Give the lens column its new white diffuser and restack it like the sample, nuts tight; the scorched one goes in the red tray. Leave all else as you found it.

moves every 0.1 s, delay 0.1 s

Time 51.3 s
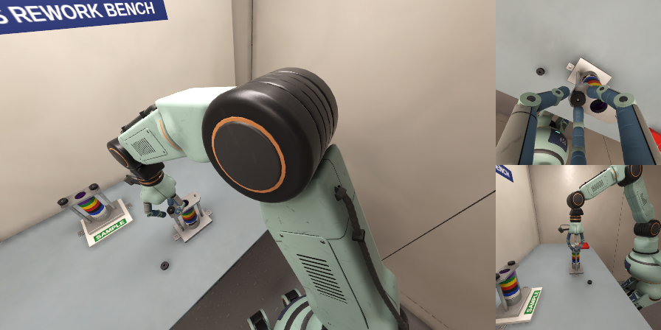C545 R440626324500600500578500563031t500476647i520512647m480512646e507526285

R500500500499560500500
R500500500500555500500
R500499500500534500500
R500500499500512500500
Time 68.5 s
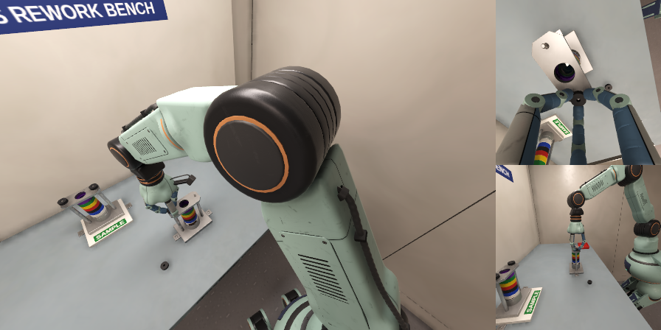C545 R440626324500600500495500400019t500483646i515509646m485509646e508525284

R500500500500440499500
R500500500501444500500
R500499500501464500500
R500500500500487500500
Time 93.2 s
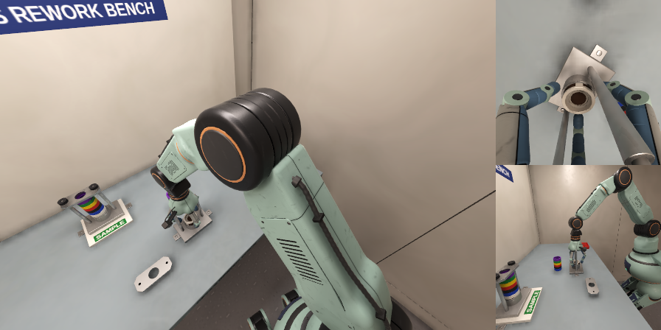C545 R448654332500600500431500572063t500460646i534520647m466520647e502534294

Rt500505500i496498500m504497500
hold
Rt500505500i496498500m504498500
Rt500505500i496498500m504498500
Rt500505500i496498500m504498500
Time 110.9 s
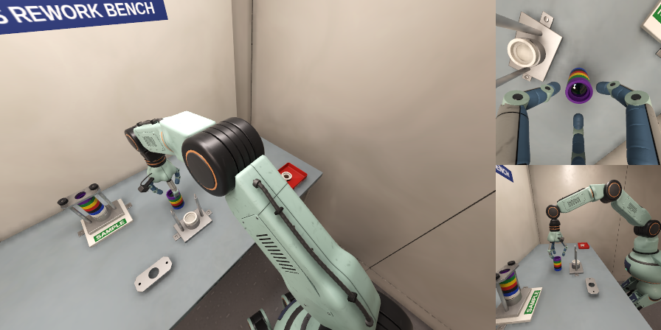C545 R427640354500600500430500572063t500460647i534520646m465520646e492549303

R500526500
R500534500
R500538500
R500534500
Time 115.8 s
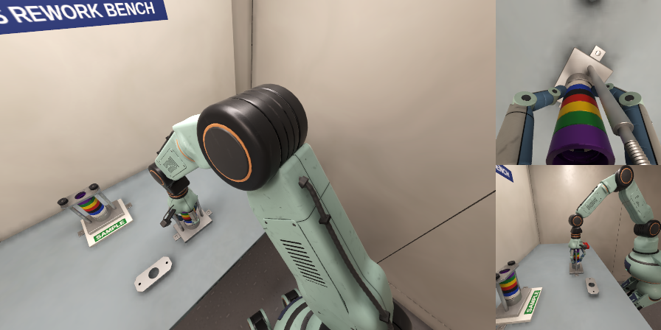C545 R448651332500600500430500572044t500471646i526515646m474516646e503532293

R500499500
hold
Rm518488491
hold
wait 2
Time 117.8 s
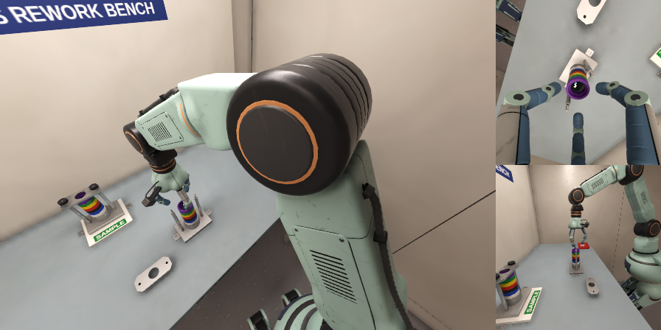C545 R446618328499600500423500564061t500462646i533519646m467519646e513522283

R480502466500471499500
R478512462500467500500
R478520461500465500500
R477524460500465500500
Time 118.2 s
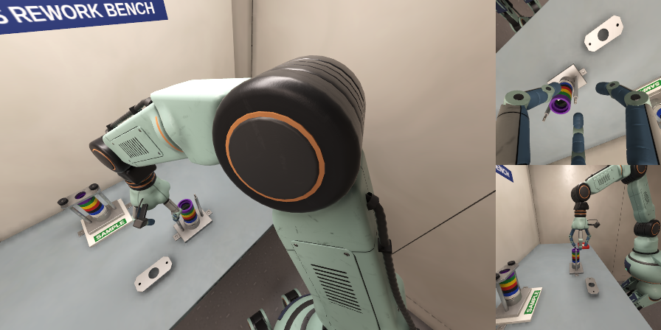C545 R437622312500600501402500521061t500462646i533519646m467519646e509523279

R478527462500466500500
R479530463499467500500
R479533464499468500500
R479534464500469501500
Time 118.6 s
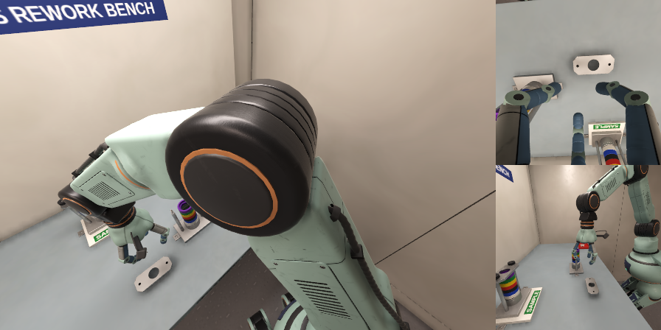C545 R429633298501600500403501477061t500462646i533520646m467519646e502526277

R481536466500471501500
R483536470500474500500
R487532478500480500500
R492528485500487501500
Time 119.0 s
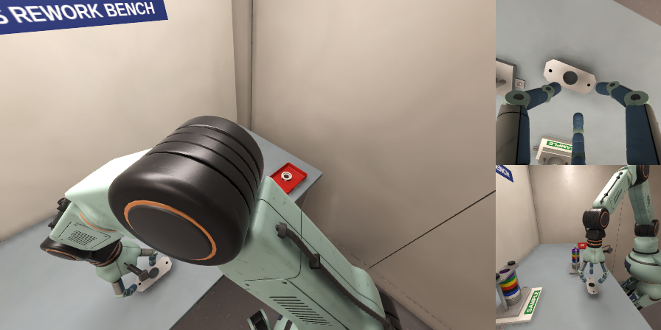C545 R421650283501600501422501437061t500462646i533520646m467519646e489534273

R496519493499494501500
R499511498
R500506500500500500500
hold
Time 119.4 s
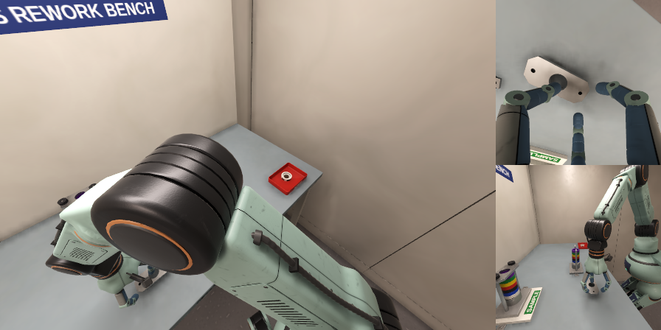C545 R420657281500600500426500433061t500462646i533520646m467519646e485537273

hold
hold
R500502501
R500506501
R500511500
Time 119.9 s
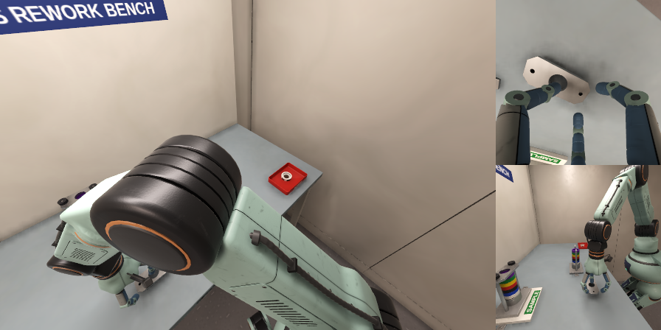C545 R420657282500600500426500433061t500462646i533520646m467519646e485538273

R501513500
R501512500
R500508500
hold
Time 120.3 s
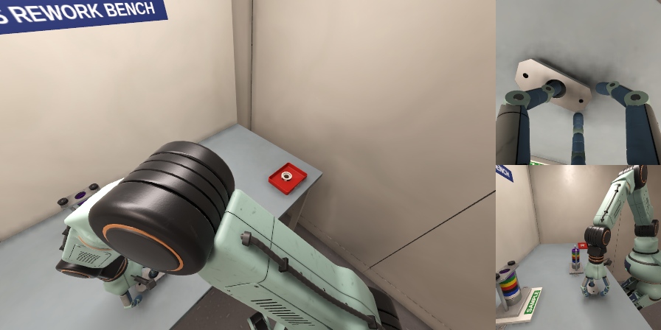C545 R420662282500600500426500433061t500462646i533520646m467519646e483540274

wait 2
Rt500505500i496497500m504498500
hold
Rt500505500i496498500
Rt500505500i496498500m504498500
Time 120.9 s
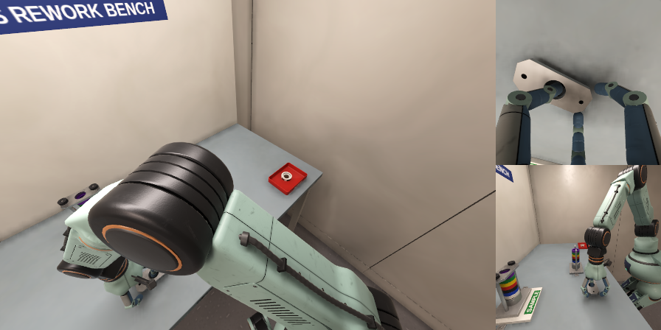C545 R420663282500600500426500433054t500465646i531518646m469518646e483540274

Rt500505500i496498500
Rt500505500i496498500m503498500
Rt500505500i496498500m503498500
Rt500499500i496498500m499500500
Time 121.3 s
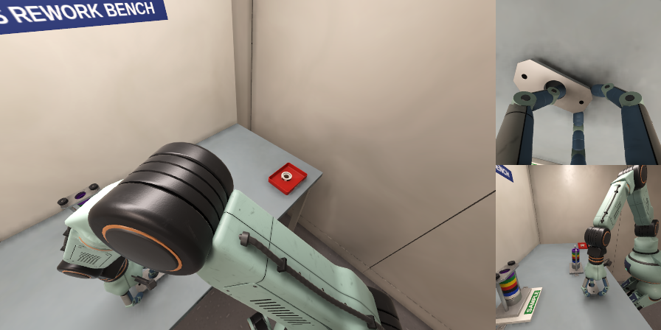C545 R420663282500600500426500433045t500471647i526515646m473516646e483540274

Rt500503499i496497499m504498499
Rt500509497i490493496m511494496
Rt500515495i485490493m518490493
Rt500515494i484490492m517490493
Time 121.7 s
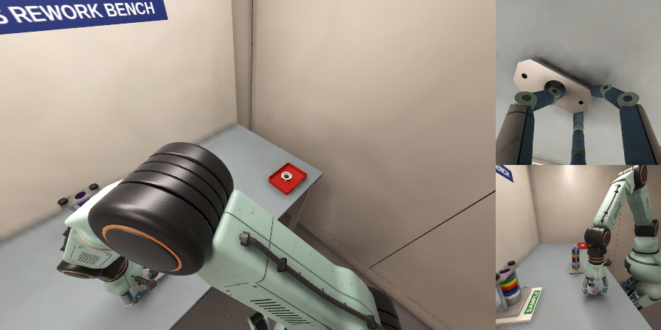C545 R420663282500600500426500433041t500472647i524514646m475515646e483540274

R500497500
R500491500
R501482501m515489493
R502471502i485490493
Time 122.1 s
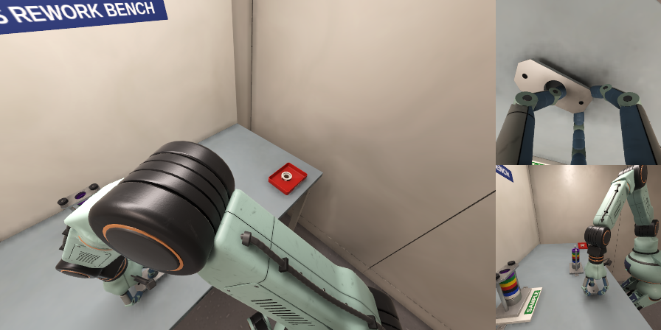C545 R420660282500600500426500433040t500472646i524514646m475515646e485538273

R503461505
R504453510
R507450516
R511451522500499500500
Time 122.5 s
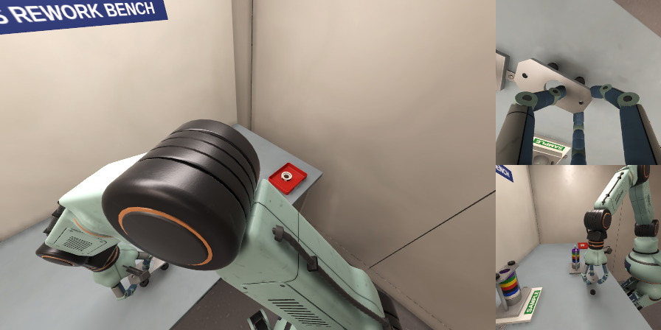C545 R421645284500600500426500433040t500472646i524514646m475515646e491532273

R514456528
R516462533
R519470538
R521477543500499499500
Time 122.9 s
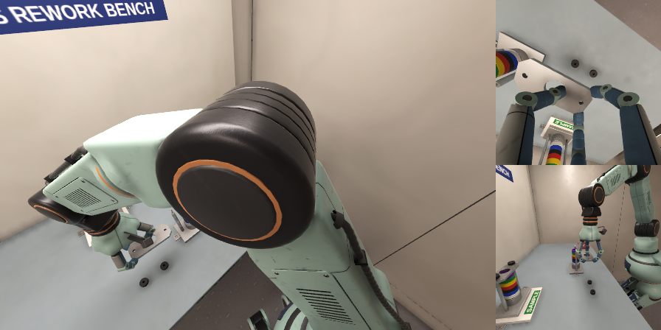C545 R427626296499600500427499432040t500472646i524514646m475515646e503525275

R522485546
R522493547501499500500
R520502541
R515510531501499499500
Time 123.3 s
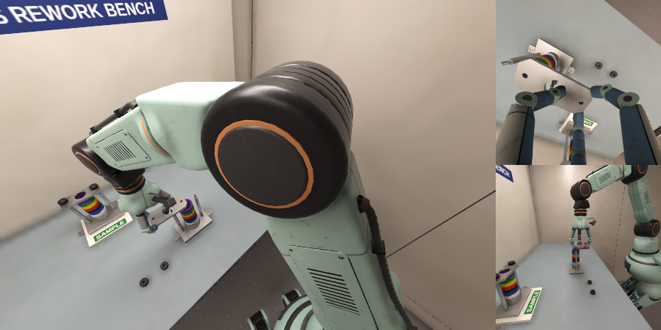C545 R437619318499600500428499431040t500472646i524514646m475515646e510523281

R510513520i486489493m515488493
R505512510
R501507503
hold
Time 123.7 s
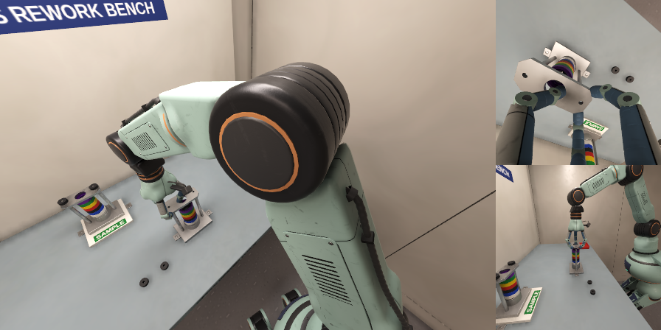C545 R441623325500600500428500430040t500472646i524514646m475514646e509525284

R500500500
hold
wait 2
R501500499
R501501499500499500500
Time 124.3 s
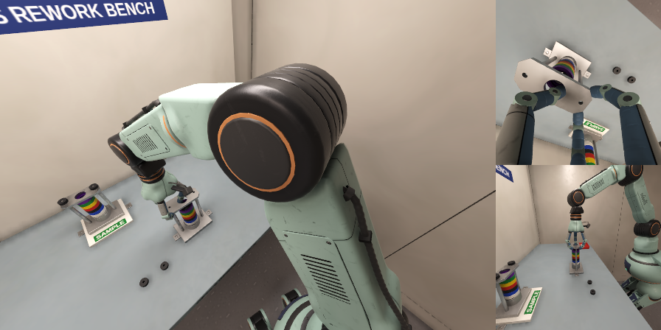C545 R441624325500600500428500430040t500472646i523514646m475514646e509525284

R500502500
R500504500
R500504500
R500504500i487489494m515488493
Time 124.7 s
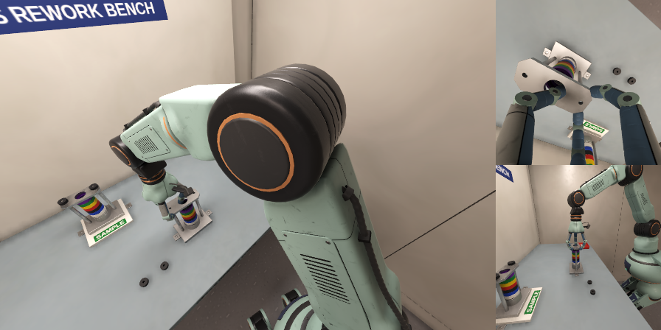C545 R441625325500600500429500430040t500472646i523514646m475514646e508525284

R500504500
R500505500
R500505500
R500504500
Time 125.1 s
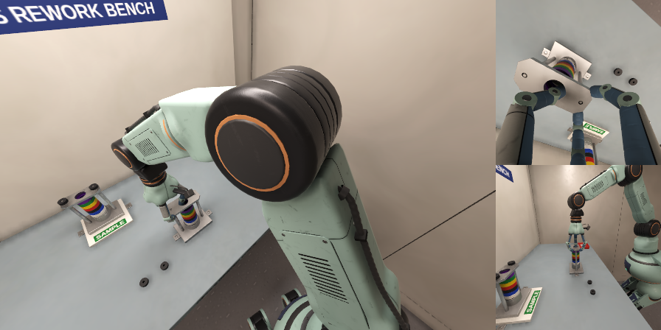C545 R441627325500600500429500430040t500472646i524513646m475514646e508525285

R500504500
R500504500
R500505500
hold
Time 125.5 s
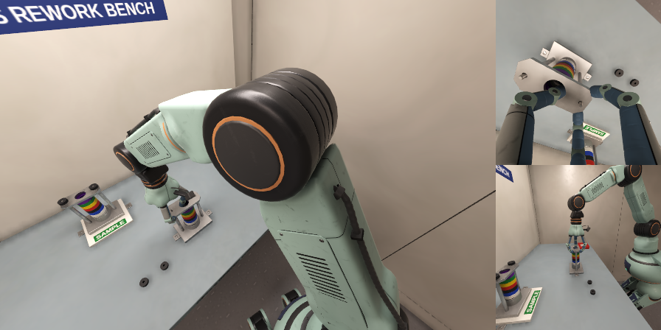C545 R441629325500600500429500430040t500472646i524513646m475514646e507526285

R500501500
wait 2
Rt500508497i493494497m507494497
Rt500499500i499500500m501500500
Rt500498500i502501500m498501500
Rt500496500i503502500m497502500
R500496500t500495500i505503500m495503500
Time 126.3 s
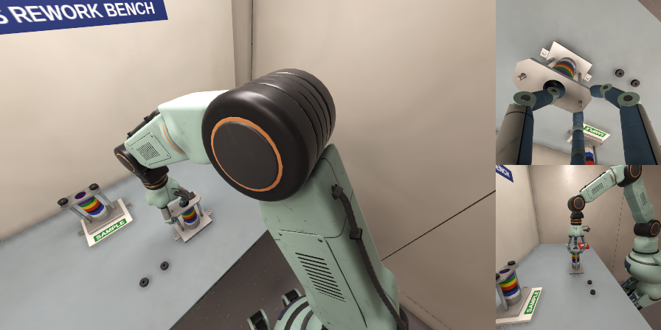C545 R441630325500600500429500430044t500470647i525514646m474515646e507526285

R500490500t500495500i505503500
R500482498t500497500m498502500
R499476494500498500500t500499500
R496480483500494500500
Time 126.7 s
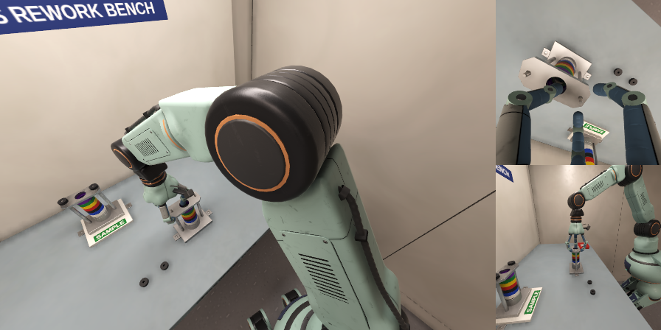C545 R441624324500600500429500430055t500464647i530517646m469518646e509524283

R492488471500490500500
R489502462500488500500
R488514459500487500500
R489525461499487500500
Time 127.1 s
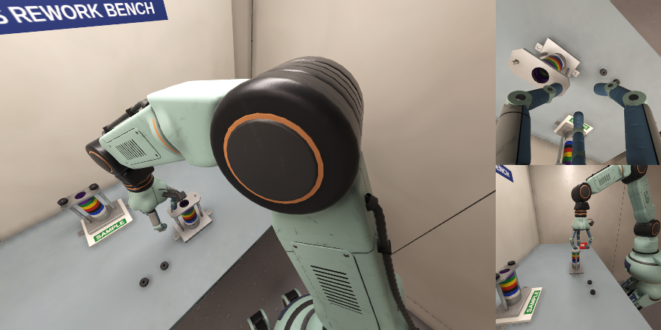C545 R438621313500600501439500421055t500464647i531518646m469518646e510522279

R490533466499488500500
R492540473500491500500
R494544480500493500500
R496546486499495500500
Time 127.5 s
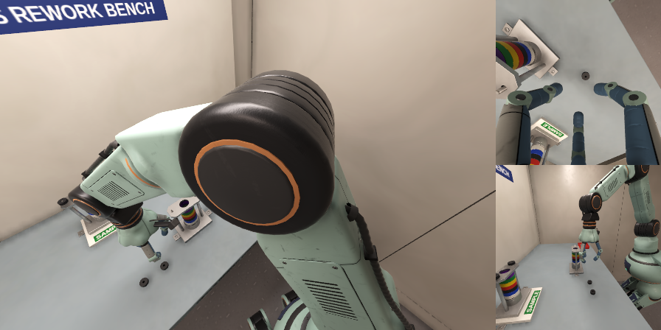C545 R434634299500600501453501412055t500464647i531518646m469518646e504525277

R497544492
R499537497500499501500
R500528499
R501519499
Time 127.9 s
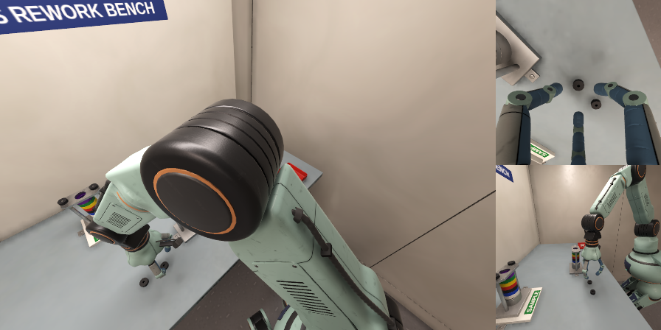C545 R433653294500600500457500410055t500464647i531518646m469518646e495531278

R500510500
R500504501
hold
R500500500
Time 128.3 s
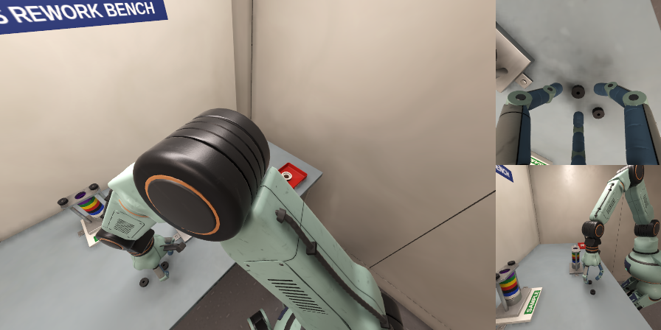C545 R433658294500600500457500410055t500464647i531518646m469518646e492534279

hold
Rt500506500i496498501m504497501
R500503500t500502500i499499500m501499500
R500506500t500506498i492496498m508495498
R500507500t500505500i496498500m504498500
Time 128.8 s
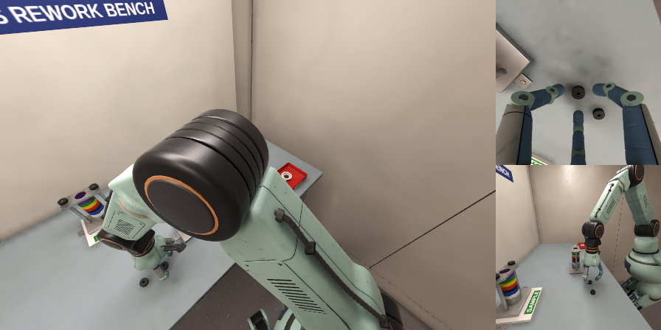C545 R433660294500600500457500410048t500468646i528516646m473516646e491534279

R500507500m503498501
R500508500t500503501i498499501m502499501
R499509501t500502499i496498499m504498499
R499508501t500508497i489493496m511494496
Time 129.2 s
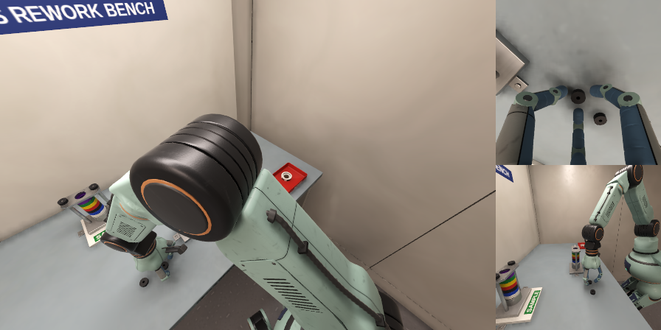C545 R433663294500600500457500410039t500473647i524514646m476514647e490535280

R500506500t500502499i498498499m503498499
Rt500506499i494496498m507496498
R500501500t500497502i504503502m495503502
R500501500t500496502
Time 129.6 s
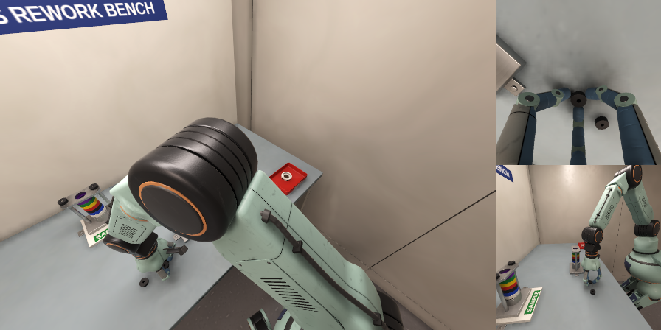C545 R432665295500600500457500409025t500479645i518510644m483510645e489537280

Rt500494502
Rt500501502i499499502m502499501
Rt500502501
Rt500504501i498498501
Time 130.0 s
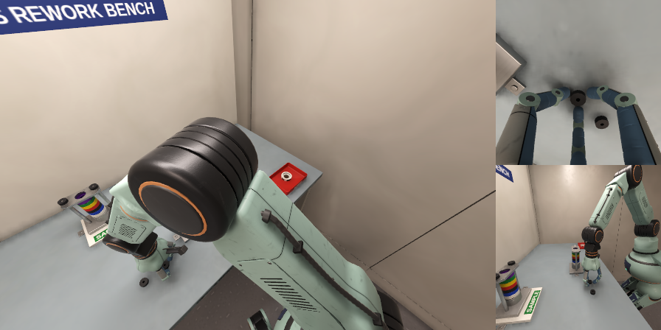C545 R432664295500600500457500409030t500477647i520512646m480512646e489537280

Rt500505500i496497500m504498500
Rt500505500i496498500m504498500
Rt500505500i496498500m504497500
Rt500502499i498499499m502498499
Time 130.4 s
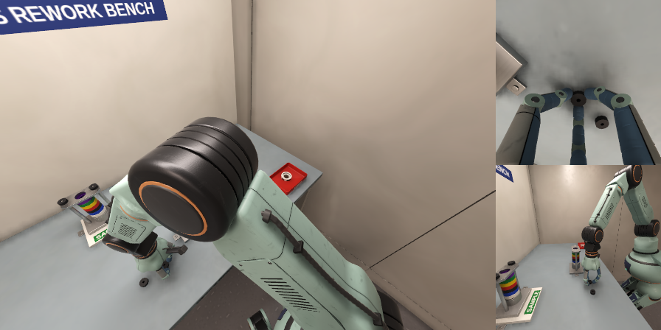C545 R432664295500600500457500409022t500482647i517510647m484510647e489537280

Rt500507497i491495496m508495496
Rt500511494i486492492m514492492
Rt500513494i484491491m516491491
hold
R500497499
